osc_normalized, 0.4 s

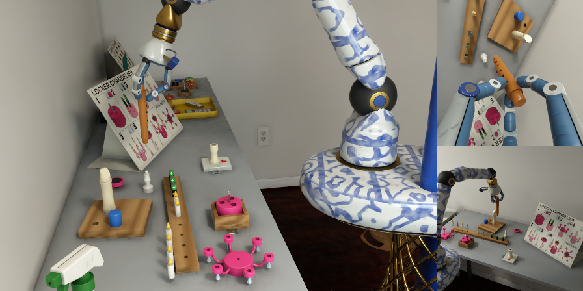R 634 44 308, 37 14 -92, 91 16 39, 20, tips 0 -15 146, 17 10 146, -16 9 146. Camera 246 1168 623, 16 -92 -37, -99 -16 -3

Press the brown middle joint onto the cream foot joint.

[-0.278, -0.508, -0.042, -0.001, 0.021, 0.215, 0.93, 0.000, 0.000, 0.000, 0.000, 0.000, 0.000, 0.006, 0.001, -0.001]
